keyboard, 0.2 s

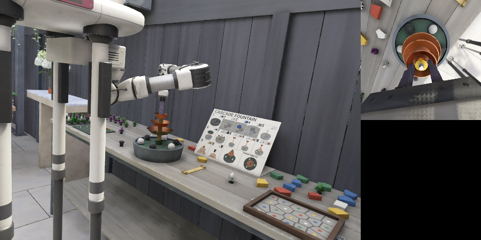R -79 205 1350, -1 100 0, 0 0 -100, 35. Base. Camera 446, 2 17 98, 99 -11 0

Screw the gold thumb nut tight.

> q23
